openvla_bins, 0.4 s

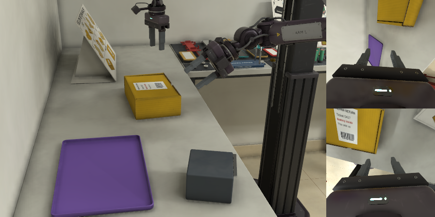R -24 -250 1529, 0 91 41, -52 -35 78, 59. L 99 -99 1247, -80 60 5, 55 69 47, 60. Base. Camera 594, 0 -91 -42

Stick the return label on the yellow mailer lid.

done
